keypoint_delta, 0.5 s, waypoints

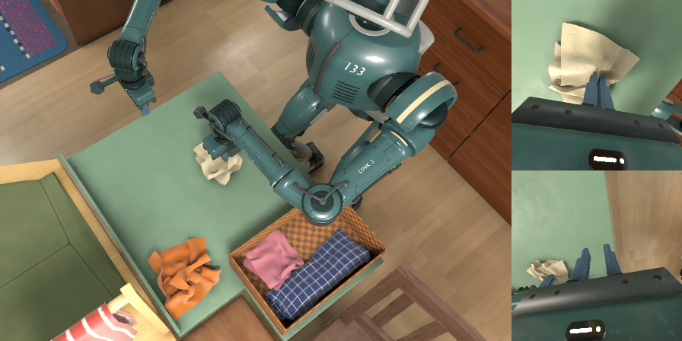R -248 1100 684, 0 100 0, -60 0 80, 25. L -29 1197 596, 0 100 1, 79 -1 61, 4. Base. Camera 1212, 4 91 42, 100 -4 0

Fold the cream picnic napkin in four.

R500500500 L497466495503500503496500497
